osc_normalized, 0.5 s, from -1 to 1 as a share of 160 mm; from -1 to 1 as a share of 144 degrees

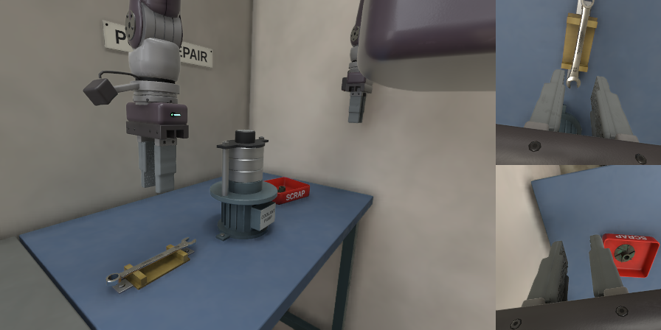R 253 -342 249, 0 0 -100, 1 100 0, 26. L 404 216 152, 0 4 -100, 100 -3 0, 30. Base. Camera 56 447 276, 58 -79 -23, -80 -60 3

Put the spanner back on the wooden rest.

done
